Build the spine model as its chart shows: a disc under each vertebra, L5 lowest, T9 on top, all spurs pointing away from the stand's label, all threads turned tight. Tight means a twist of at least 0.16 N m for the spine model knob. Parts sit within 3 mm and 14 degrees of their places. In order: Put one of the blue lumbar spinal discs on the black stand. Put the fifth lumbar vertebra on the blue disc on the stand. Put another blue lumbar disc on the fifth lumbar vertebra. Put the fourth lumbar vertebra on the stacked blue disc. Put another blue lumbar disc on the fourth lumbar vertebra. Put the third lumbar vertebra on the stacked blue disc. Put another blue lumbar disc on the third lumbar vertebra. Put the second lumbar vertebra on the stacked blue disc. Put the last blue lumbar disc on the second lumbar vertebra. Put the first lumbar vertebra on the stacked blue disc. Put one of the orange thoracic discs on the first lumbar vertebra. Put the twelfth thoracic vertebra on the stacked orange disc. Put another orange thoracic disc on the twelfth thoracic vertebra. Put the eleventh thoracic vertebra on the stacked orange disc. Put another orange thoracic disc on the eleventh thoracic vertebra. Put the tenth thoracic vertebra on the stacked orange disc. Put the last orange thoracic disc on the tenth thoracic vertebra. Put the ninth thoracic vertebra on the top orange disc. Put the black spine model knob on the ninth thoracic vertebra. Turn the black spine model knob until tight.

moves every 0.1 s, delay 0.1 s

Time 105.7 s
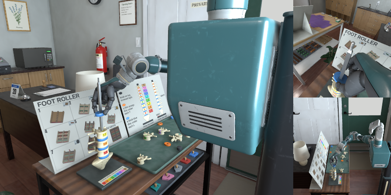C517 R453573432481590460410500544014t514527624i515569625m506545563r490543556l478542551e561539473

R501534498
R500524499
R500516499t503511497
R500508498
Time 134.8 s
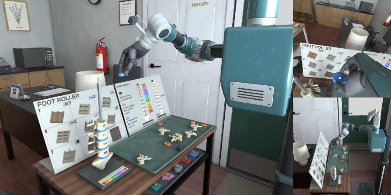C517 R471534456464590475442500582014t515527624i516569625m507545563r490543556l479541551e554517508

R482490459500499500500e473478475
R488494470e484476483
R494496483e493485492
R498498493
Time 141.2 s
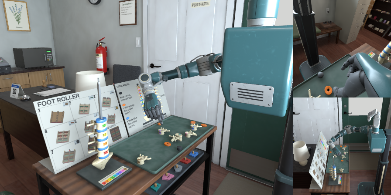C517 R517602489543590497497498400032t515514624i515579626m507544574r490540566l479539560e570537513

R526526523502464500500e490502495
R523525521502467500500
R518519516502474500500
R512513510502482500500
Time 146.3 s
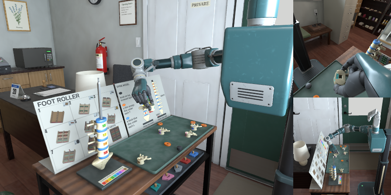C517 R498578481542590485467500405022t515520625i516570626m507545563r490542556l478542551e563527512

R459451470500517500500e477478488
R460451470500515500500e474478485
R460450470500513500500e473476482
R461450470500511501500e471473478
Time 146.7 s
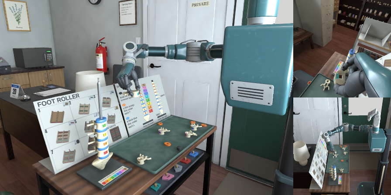C517 R478555468536590475443500418022t515520625i516570626m507545563r490542556l478542551e552515506

R461450470500510501500
R461454468500510500500
R462461464500510500500
R465472461500509500500
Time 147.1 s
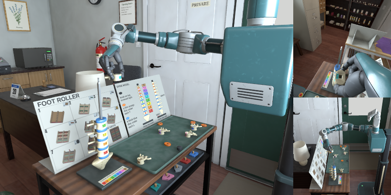C517 R463538458533590470433500426022t515520625i516570626m507545563r490542556l478542551e542507498

R469481460500508501500e476486466
R475489465500507501500
R483494474500505501500
R491498484500503500500
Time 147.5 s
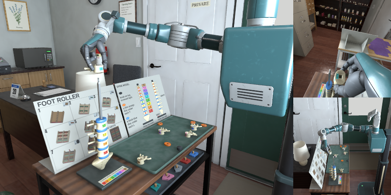C517 R449529443529590467425500434022t515520625i516570626m507545563r490542556l478542551e532501485

hold
hold
hold
hold
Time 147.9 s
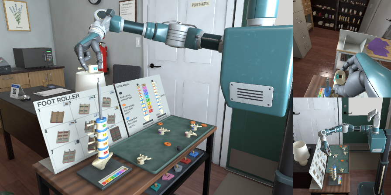C517 R446529440528590466423500436022t515520625i516570626m507545563r490542556l478542551e530500482

hold
hold
hold
R507501493499502499500
R512502488497503498500
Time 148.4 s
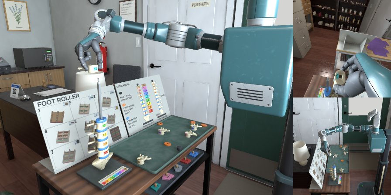C517 R446529440528590466423500436022t515520625i516570626m507545563r490542556l478542551e530500482

R516503484497503497500
R514504485497503497500
R509506489498502498500
R504507495
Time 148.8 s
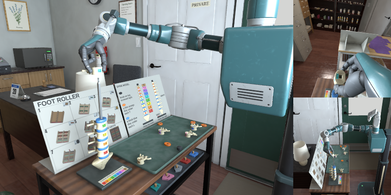C517 R452530434530587461420500440022t515520625i516570626m507545563r490542556l478542551e534502488

R501509498e501503501
R501511499
R501512499
R500513499
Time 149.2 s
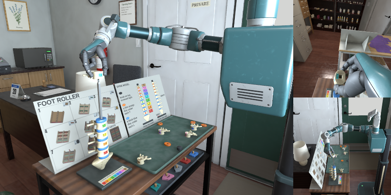C517 R452535433530587460420500440022t515520625i516570626m507545563r490542556l478542551e534504489

R500515499500501500500
R500520499
R500531499
R500541499e501521502
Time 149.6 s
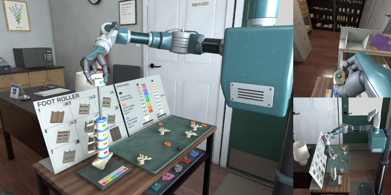C517 R452543433530587460420500441022t517520625i516570626m507545563r490542556l478542551e535509490

R500550500e501525501
R500552500e499526499
R500548499
R500539499
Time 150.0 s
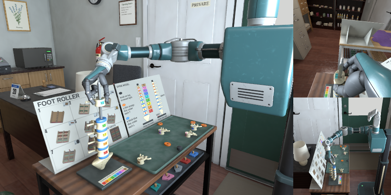C517 R452564433530587460420500440022t517520625i516570626m507545563r490542556l478542551e535519490

R500527500
R500516499
R500507499
hold
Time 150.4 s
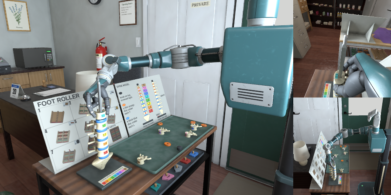C517 R452571433530587460420500440022t517520625i516570626m507545563r490542556l478542551e535524490

R500500500
hold
Rt499515496i501486496r500501500
Rt499511499i500493499
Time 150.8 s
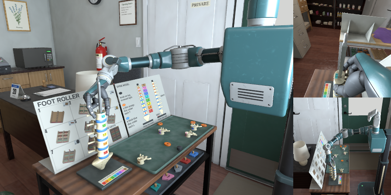C517 R452572433530587460420500441022t517520624i516570626m507545563r490543556l478542551e535524490

Rt498497502i499509502m500499503r500500501
Rt499485502i500523501m500499506r500500503l500499501
R500500499t499472499i500533498m500499510r500497505l501498505
Rt500474497i500527496m500499508r500499505
Rt499481496l500499504
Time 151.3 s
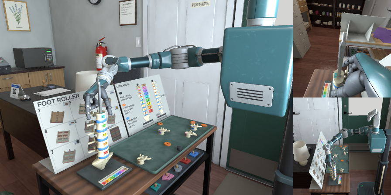C517 R452572433529587460419500441054t515501626i515597626m507543571r490541560l478540554e535524490

Rr500500502
Rt500496499r500500502l500500502
Rr500500502
Rr500500502
Rr500500502l500500501
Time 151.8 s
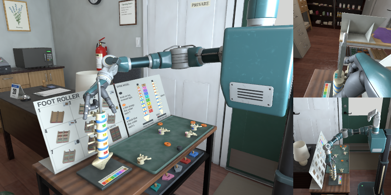C517 R452572433530587460420500441071t515488623i515605624m507543574r490541564l478540558e535524490

Rl500500501
Rr500499501
Rr500499501
Rl501499501
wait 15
R498493502t500506502i500498501
R495485506t500512501i500493501
R489478513t500515500i500488501
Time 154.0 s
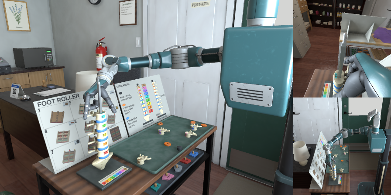C517 R452570434530587460420500441068t515490624i515603624m507543574r490540566l479539559e534523489

R485477521i500488499
R484480532500503500500t500508494i500488492e493489491
R490486541500507500500t500510488i500487484e502491503
R507496546501513500500t501511484i501489484e524495530
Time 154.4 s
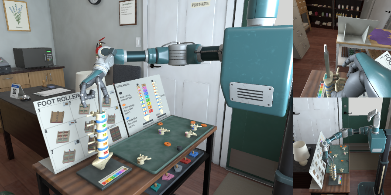C517 R446562444529587459418500443043t515506621i515586621m507543574r490540566l479539559e533519488

R526505544501518500500t501510487i501491490e544498551
R539511544501522501500t500505493i501497497e560500559
R544513546501525501500t500503498i501497500e564498553
R545515547501526500500t500502499i500499499e567496544
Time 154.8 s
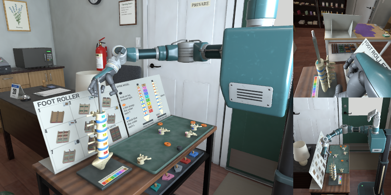C517 R454564461518587455407500462027t516517607i516575608m507543574r490540566l479539559e548518504

R545515546500525500500t500504499i500496499m500501499r500500499l500500499
R544517545500525500500t500501500i500498500m500501501r500501500l501500500e564490527
R544516547501525499500i500500501r500501500l500500501
R544515547501526499500i500502500r500500501l500500501
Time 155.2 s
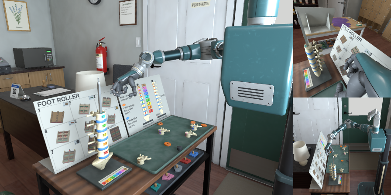C517 R473570480500588452400499498023t516520606i517573607m507544573r490540566l479539559e577515518

R545515546501526499500
R545516546501525499500
R544515546501525499500e551495501
R543517546501526499500r500500499
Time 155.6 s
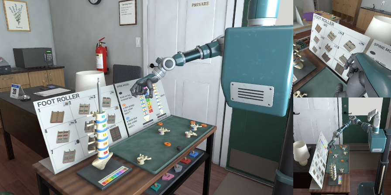C517 R493577501482588457407500538025t516519607i517574607m507544574r490540567l479539560e606511521

R541520545501526499500
R537527545501525499500
R530534545501524499500
R522542543501523499500
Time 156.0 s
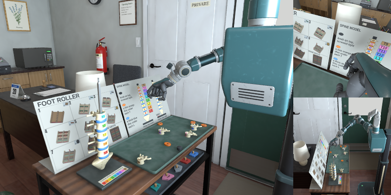C517 R510586520469589466427500568025t516519607i517575607m507544574r490540566l479539560e622516519

R517547541501521499500
R515548541501520499500
R515546542501520500500
R516542539501519500500
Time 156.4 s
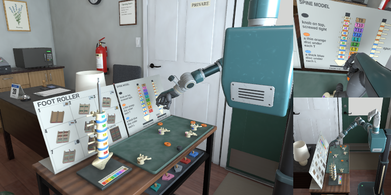C517 R517606538462590477450501586025t516519607i517575607m507544574r490540566l479539560e621525518

R515536535501517500500e491517499
R512526527501513500500e493512499
R507517518501508500500
R505509509500505499500
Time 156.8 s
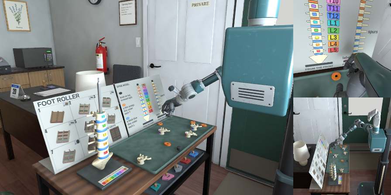C517 R523619552458590486469500595025t516519607i517575607m507544574r490540566l479539560e619531518

R502503503
hold
hold
hold
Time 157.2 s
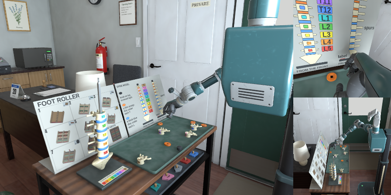C517 R524621553458590487472500596025t516519607i517575607m507544574r490540566l479539560e619532518

hold
R499498498
hold
R499498498
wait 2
R499500498
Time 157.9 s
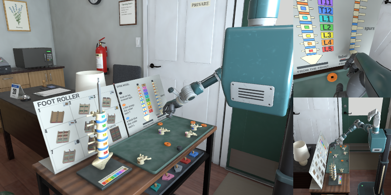C517 R524620553458590487472500596025t516519607i517575607m507544574r490540566l479539560e618531518

R496503494
R491508488
R486514483
R483519481500501500500
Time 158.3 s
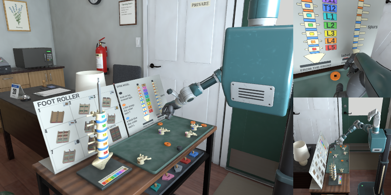C517 R521623551458590487472500596025t516519607i517575607m507544574r490540566l479539560e617533518

R489521486
R495520493
R500515497
R501510499
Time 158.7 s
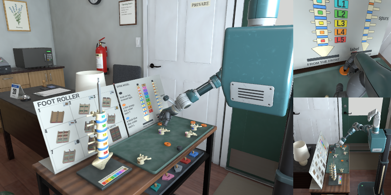C517 R517632546458590487472501596025t516519607i517575607m507544574r490540566l479539560e611541517

R501504498
R502501498
R505500496
R507500495i499500501
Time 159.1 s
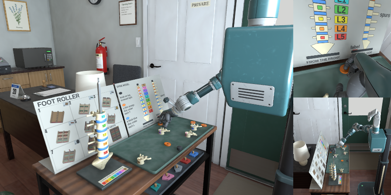C517 R517633546458590488472500596025t516519607i517574607m507544574r490540566l479539560e611541516

R509500494
R510500494
R511501494
R510501493
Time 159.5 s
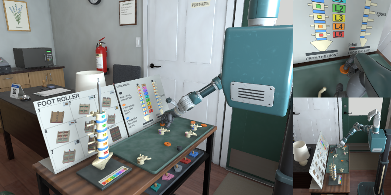C517 R521633544458590488473500596025t516519607i516574607m507544574r490540566l479539560e615541516

R510501493500500500500i500500501e506497500
R509500494
R506499496
R502497497
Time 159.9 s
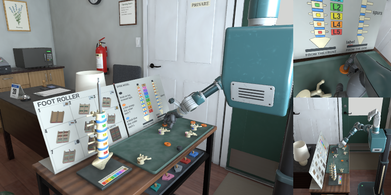C517 R524633542458590488472500596025t516519607i517574608m507544574r490540566l479539560e617540516

R501490498
R501482500
R509476507
R515475512
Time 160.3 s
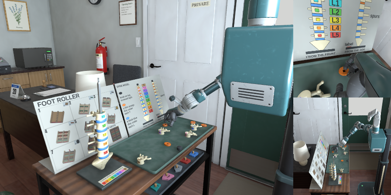C517 R525628542458590488473500596025t516519607i516574608m507544574r490540566l479539560e619538516

R517479514
R512486511
R507493505
R502497501
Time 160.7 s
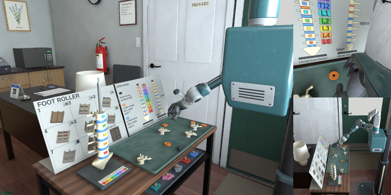C517 R531621547458590488473500596025t516519607i516574608m507544574r490540566l479539560e626532516

hold
hold
R495504499
R488509499
R481514500
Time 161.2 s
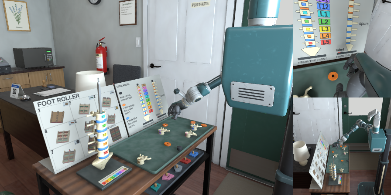C517 R531621548458590488473500596025t516519607i516574608m507544574r490540566l479539560e626532516

R478518500
R484522499e478514500
R493522499
R499517499
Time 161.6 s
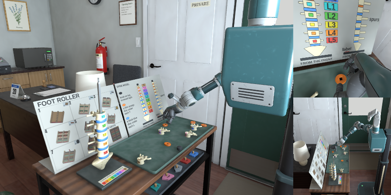C517 R523629548458590487472501596025t516519607i516574608m507544574r490540566l479539560e617538517

R500512499
R500506499
hold
hold
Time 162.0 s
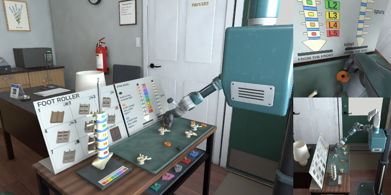C517 R523634549458590488472500596025t516519607i516574608m507544574r490540566l479539560e614541516

Rt500502500i500497500
Rt501504500i501495500
Ri501495500
Ri501495500
Rt500503500i500495500
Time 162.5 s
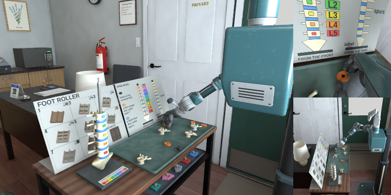C517 R523635548458590488472500596019t517522607i517570608m507544574r490540566l479539560e614541516

Rt500503500i500495500
Rt500503500i500495500
Rt500500499i501498498m500500499l500500499
Rt500503498i501496497m500500497r500500498l500500498
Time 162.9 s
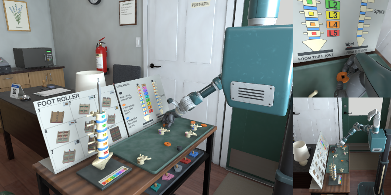C517 R523634548458590488472500596015t517524607i517565609m507544574r490540566l479539560e614541516

Rt500506498i501494497r500500497l501500497
R500498499m500500497r500500497
R500492499t500506498i501492497m500500497r500500497l501501497
R500483498m500500497r500500497
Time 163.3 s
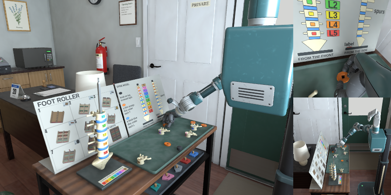C517 R523634548458590488472500596014t517525607i517566608m507544571r490540563l479539557e614541516

R499470495m500500497r500500497l501500498
R497460489500499500500m500500497r500500497l500500498
R490458473e507481504
R483460456500499500500m500500497r500501497l500500498e501487503
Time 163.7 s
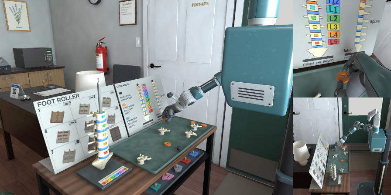C517 R522624547458590488472500596014t518526607i517566608m507544568r490540560l479540554e618535517

R478461445500499500500e494491503
R477462443500499500500m500500497l500501498e489495503
R477463443500498500500e483497503
R478463444m500501498r499501499e479498503
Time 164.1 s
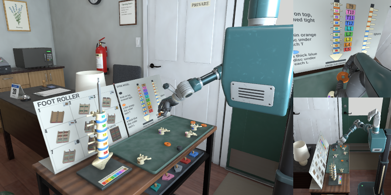C517 R513608528458590488471500596014t518526607i517566608m507544565r490541557l479540552e617531518

R478461444500498500500e473496503
R478461444e468496503
R477459445r500502499l500501499e460495501
R478459446500499499500
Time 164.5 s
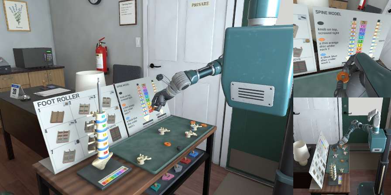C517 R504592506458590487469499595014t518526607i517566608m507545563r490542557l478541551e606530520

R478458447500498499500
R479457447e450489494
R479456448500498500500e447484490
R479456448
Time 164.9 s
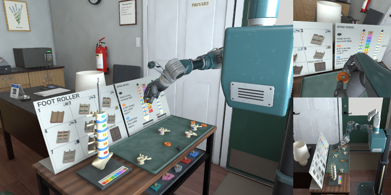C517 R494575485459590486468500595014t518526607i517566608m507545563r490543556l478542551e586527519

R479455448500498500500
R479455449e447479477
R478456449500498500500e448476472
R477458450
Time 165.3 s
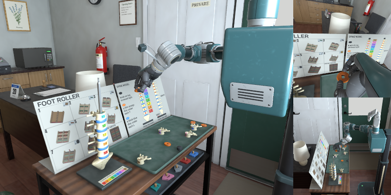C517 R484557465459590485466500594014t518526607i517566608m507545563r490543556l478542551e563520513

R474462452e458463468
R471466456499499500500e465454466
R469473461500499500500e471459466
R469480467500498500500e475476467
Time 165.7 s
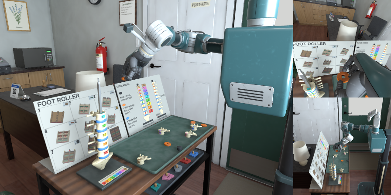C517 R473541446459590485465500594014t518526607i517566608m507545563r490543556l478542551e544505500

R474486476e482488475
R482491484
R492496492
hold
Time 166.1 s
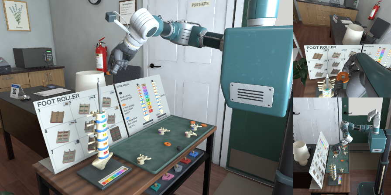C517 R461535436460590484463500593014t518526607i517566608m507545563r490543556l478542551e536498489

R501500499
hold
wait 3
R501500499
hold
